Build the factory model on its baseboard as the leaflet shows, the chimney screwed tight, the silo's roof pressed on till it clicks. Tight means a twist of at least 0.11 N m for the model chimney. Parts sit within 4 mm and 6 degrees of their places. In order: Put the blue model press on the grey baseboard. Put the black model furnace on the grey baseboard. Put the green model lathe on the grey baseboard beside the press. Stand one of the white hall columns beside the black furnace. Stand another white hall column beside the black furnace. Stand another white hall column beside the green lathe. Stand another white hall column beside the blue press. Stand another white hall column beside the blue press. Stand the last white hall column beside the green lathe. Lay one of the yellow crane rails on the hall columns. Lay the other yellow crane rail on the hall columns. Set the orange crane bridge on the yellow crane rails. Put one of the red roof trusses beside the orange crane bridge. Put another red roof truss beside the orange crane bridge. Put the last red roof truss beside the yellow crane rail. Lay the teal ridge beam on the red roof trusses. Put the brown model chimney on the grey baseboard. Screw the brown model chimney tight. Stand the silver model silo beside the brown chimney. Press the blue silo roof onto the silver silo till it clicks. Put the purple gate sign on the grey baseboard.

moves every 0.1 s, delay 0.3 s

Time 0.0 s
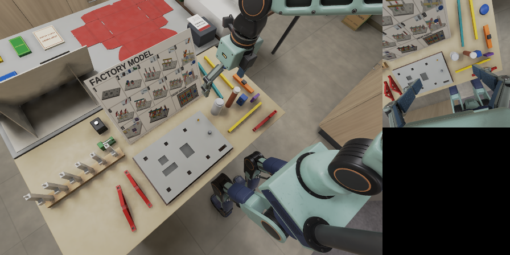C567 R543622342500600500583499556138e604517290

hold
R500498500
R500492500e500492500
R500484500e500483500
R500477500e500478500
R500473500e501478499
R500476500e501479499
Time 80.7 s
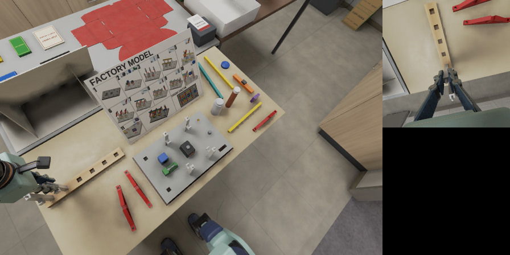C567 R410656266500600500564500423013e457526222

R500488500
R500496500
hold
R500500500
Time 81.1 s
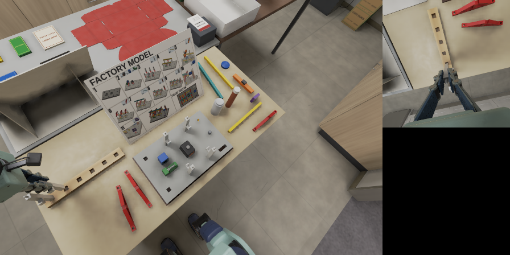C567 R410647266500600500564501423013e460522220

R502500500
R509499504
R520499508
R536499515
R549498521
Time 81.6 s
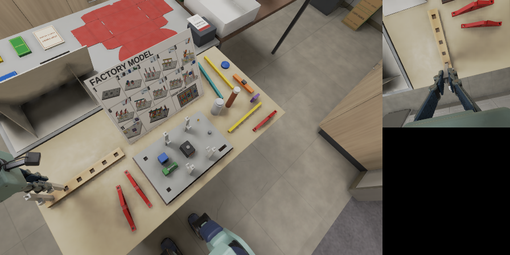C567 R410647266500600500564500423013e460521220

R556497523
R558498524500501500500
R557498523
R557498523
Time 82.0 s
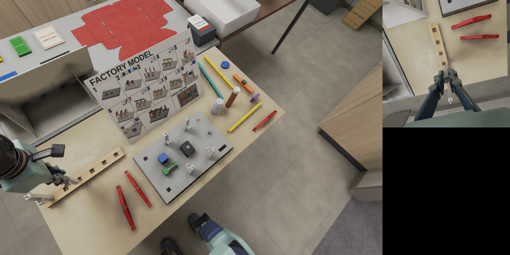C567 R425646272499600500564501423013e467516224

R558498524500500500500
R557498523
R557498524
R554500521
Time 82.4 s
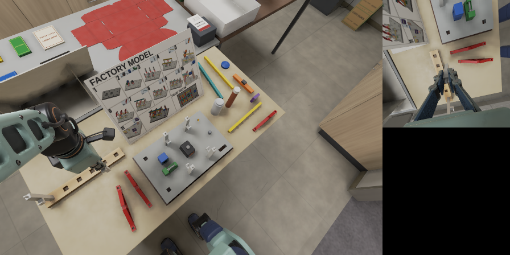C567 R450646282499600501563501422013e478510231

R537506515
R518513507
R504511502
hold
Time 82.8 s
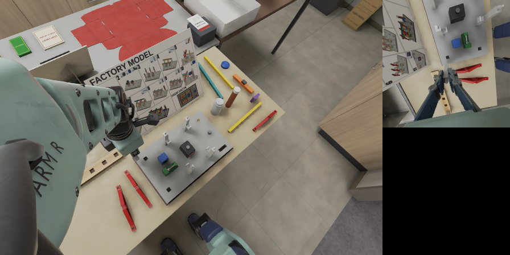C567 R474645292498600500563501423013e490507239

hold
hold
hold
R499503499500501500500
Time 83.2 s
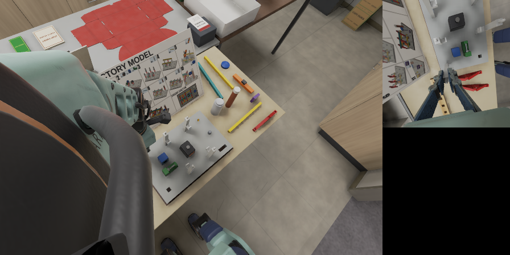C567 R479649293499600500563501423013e490508242

R497505497501501500500
R497506498
R499505499
R500505500
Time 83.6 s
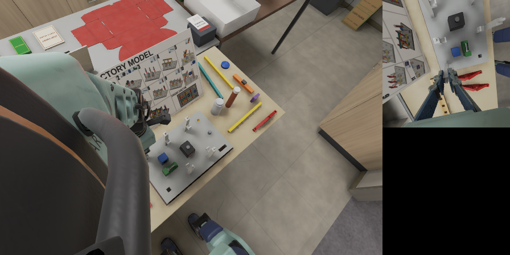C567 R478650293499600500563501422013e490509242

R500506500
R500509500
R500511500
R500510500
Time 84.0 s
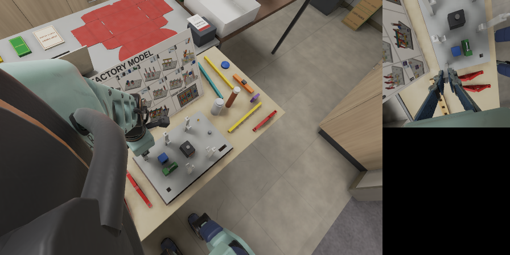C567 R478652293499600501563502422013e489510243

R500506500
hold
R500501500500501500500
hold
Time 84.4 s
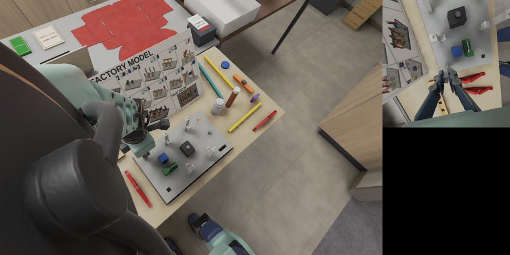C567 R478656293499600501563501422013e488512246

hold
hold
R500501500500500500514
R500501500500500500511
hold
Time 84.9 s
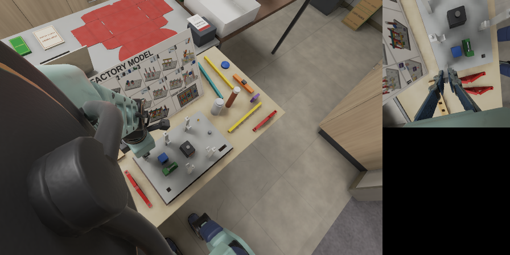C567 R478656293499600501562501422013e488512246

hold
R500494500
R500484500
R497470499500500500514
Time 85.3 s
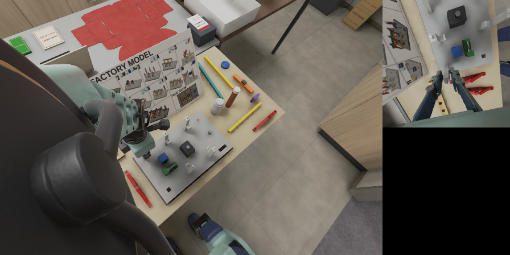C567 R478656293499600501562501422024e488512246

R492456497
R478458490
R459477482
R445493477
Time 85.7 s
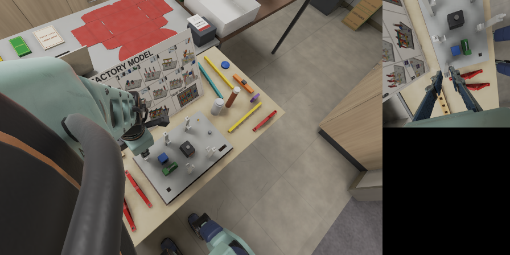C567 R477647292499600501562502421030e489509242

R441499475
R441499474
R443500474499500500500
R442500474
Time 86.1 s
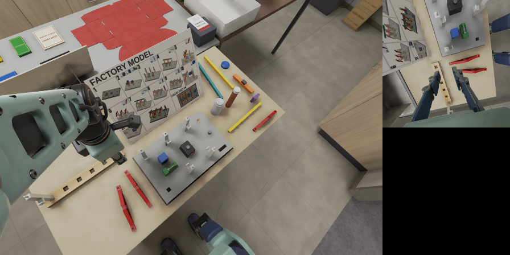C567 R459638285499600501562501421038e487504230

R441500474
R443500475500500500500
R443500475
R443500475
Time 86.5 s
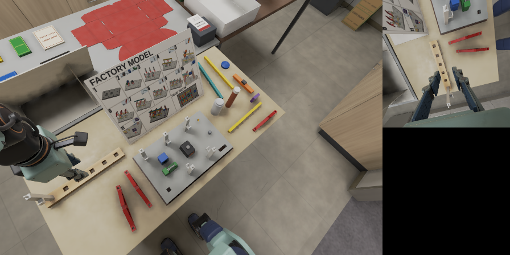C567 R433637273500600500562500421038e476508223

R444499475
R455504480
R474512488
R491513496
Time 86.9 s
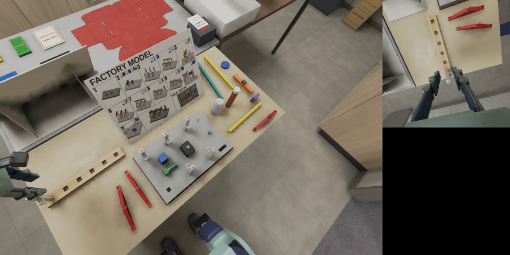C567 R408637262501600500562500421038e465516217

R498506500
hold
R500500500
hold
